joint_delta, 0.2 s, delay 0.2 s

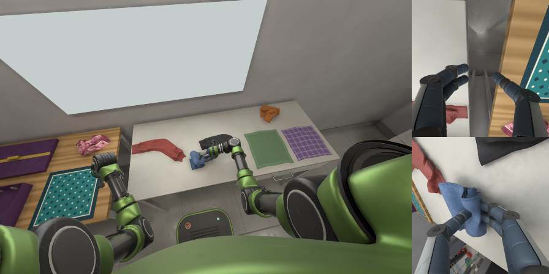R joints 6 6 69 77 -88 75, 493 -71 823, 4 60 -80, -6 -80 -60, 12, tips 0 -23 147, 12 5 148, -12 6 148. L joints 25 1 100 -36 -82 -118, 439 455 883, 0 0 -100, 3 100 0, 42, tips 0 30 145, 12 -29 147, -12 -29 147. Torso joints 708. Base. Head -11 57. Camera 102 -13 1701, 53 -10 -84, -19 -98 0

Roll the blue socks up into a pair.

R464475611405524599488t500531486i500477487m500479488 L500500500500500500501t500500500i500500500m500500500 B500500500
